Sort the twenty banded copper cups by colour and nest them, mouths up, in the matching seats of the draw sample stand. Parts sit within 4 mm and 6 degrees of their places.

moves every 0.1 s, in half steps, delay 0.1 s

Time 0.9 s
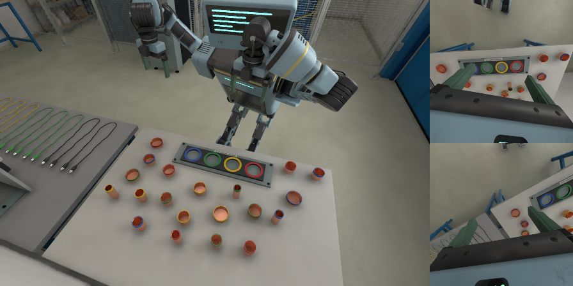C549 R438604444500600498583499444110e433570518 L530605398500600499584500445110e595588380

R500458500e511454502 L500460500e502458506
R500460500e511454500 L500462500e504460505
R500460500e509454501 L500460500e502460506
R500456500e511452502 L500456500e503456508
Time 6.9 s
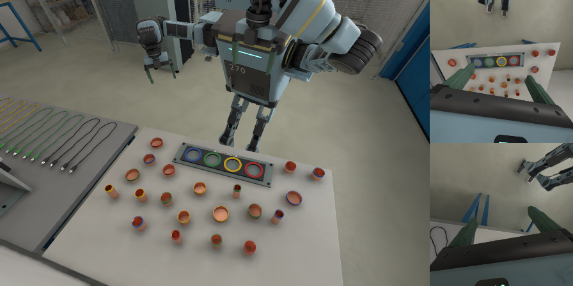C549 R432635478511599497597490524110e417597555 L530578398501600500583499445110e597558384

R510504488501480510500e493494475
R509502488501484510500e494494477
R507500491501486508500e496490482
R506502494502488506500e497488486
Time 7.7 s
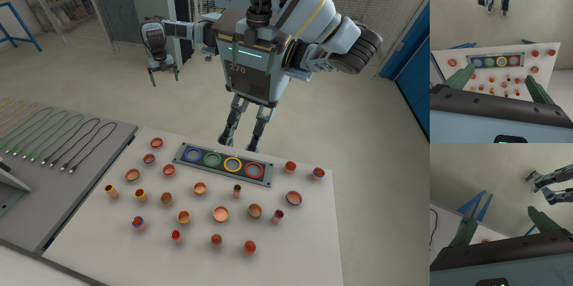C549 R435636474501600500590499543110e415594547 L530578398501600500583499445110e597558384

hold
hold
hold
B501500501
B508500508
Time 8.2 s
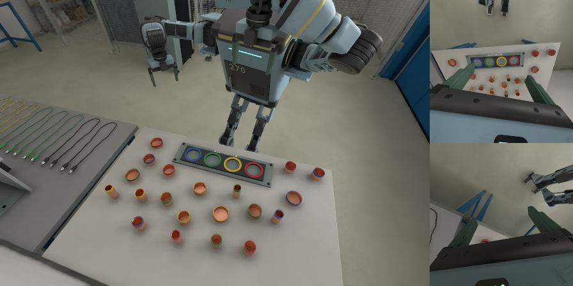C549 R435636474500600500590500544110e415594547 L530578398501600500584499445110e597558384

B522501521
B537502536
B549503548
B556503555
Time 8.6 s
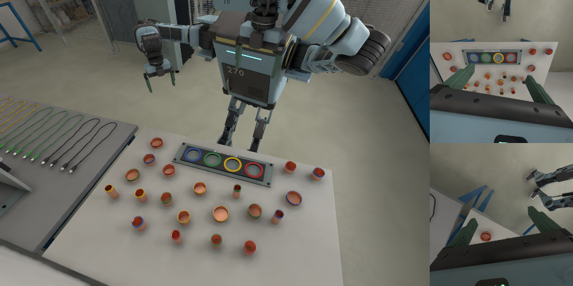C549 R432636456500600500586500551110e408594532 L533578387500600499588499452110e599558380

R499500496 B557503556
B553503552
B544503544
B532502532
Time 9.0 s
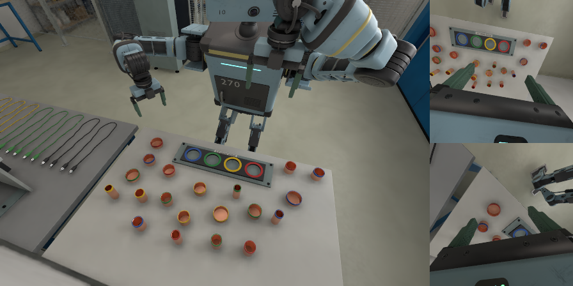C549 R430637414500600500577499564110e393594486 L540578363501600500594500466110e607558367

B518501518
hold
hold
hold
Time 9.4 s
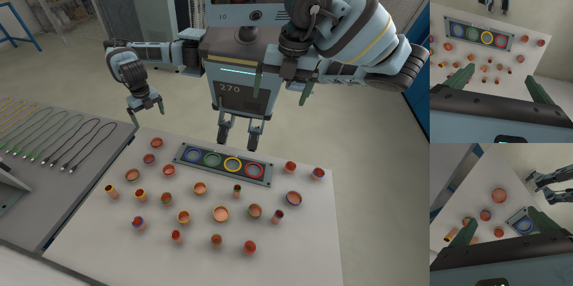C549 R431637402500600501574499568110e390594467 L543578356501600500596500471110e611558363

hold
hold
hold
hold
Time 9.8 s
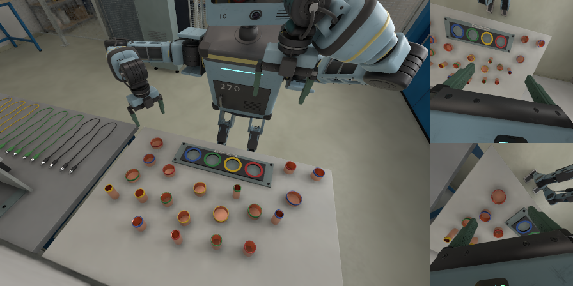C549 R431637403500600500574500568110e390594468 L543578357501600500596499471110e611558363

hold
R500512500500500500466 L508512499e515498505
R497528499 L518528498500502500500e532496512
R496550499 L533546497500514500500e550504514
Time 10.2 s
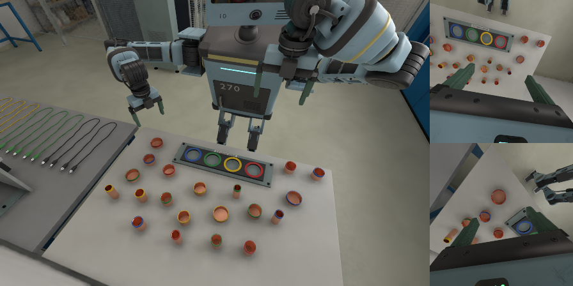C549 R431638403500600500574500568096e390594468 L544580357501600500596499471110e612558363

R492572503 L544558497500526500500e559518511
R492588503 L550568497500532500500e564526511
R492594501 L550570497500536500500e564534511
R492584501 L549570495500536500500e558542509
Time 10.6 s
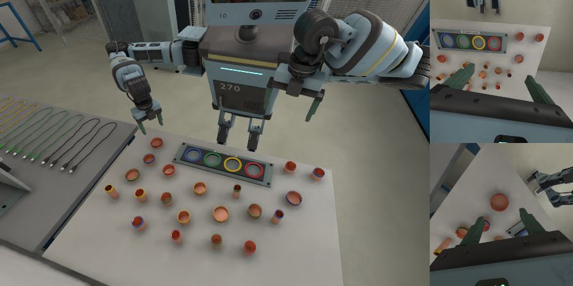C549 R429655403500600500574499568076e390598470 L554593356501600500588499452110e624561366

R494568502 L549570495500536500500e555544510
R496546501 L550570497500538500500
R498528501 L548570498500538500500
R500512500 L547570496500536500500
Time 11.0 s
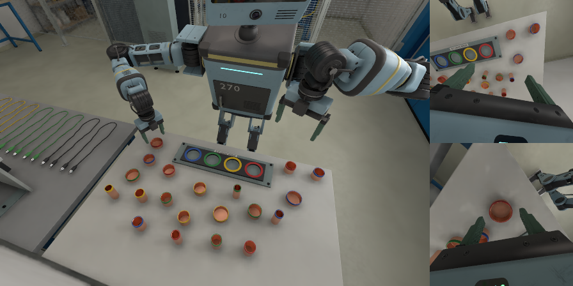C549 R428668403500600500574499568076e390601470 L565609355500600500571500430110e637571368

L549570495500536500500
L549570495500536500500
L548570498500536500500
R500500500500498500500 L548572498498536501500
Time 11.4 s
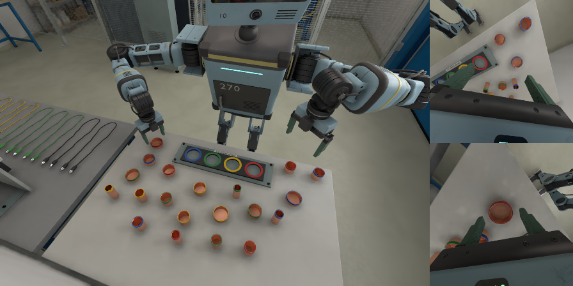C549 R428669403500600500574500568076e390602470 L575624354500600500549500413110e647582372

L547570496498536501500
L544568497500532500500
L539564497500526500500
L528548496500516500500
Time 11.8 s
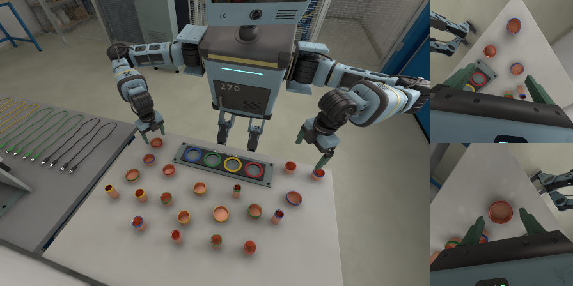C549 R428669403500600500573500568076e390602470 L585639354500600500526500403110e657591380

L516530498
L506514500
hold
hold
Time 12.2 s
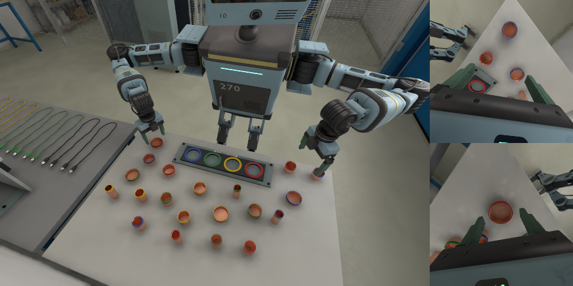C549 R428669403500600500573500568076e390602470 L589645353500600500521500402110e660594383

R501506496 L500500500
R502516493
R502526493
R501532497
R500528500
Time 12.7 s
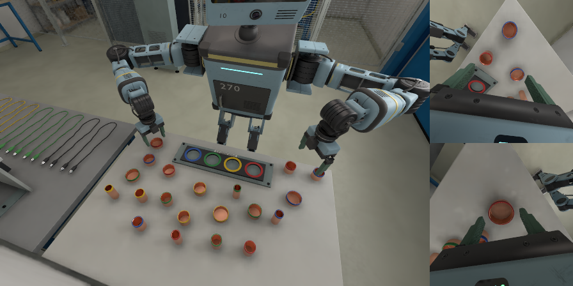C549 R428672402500600500573500568076e390603468 L589645353500600500521500402110e660594383

R500520500
hold
hold
hold
